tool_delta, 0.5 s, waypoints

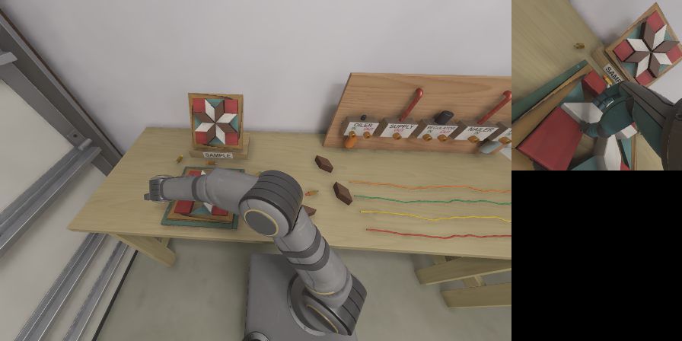R -244 557 362, 1 100 2, 7 -2 100, 35, tips 13 15 104, 18 62 106, 3 63 105. Base. Camera 1459, 0 76 65, 100 0 0

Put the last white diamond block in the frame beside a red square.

R500500502500500500504t500499500i500502500m500502500 B500500500
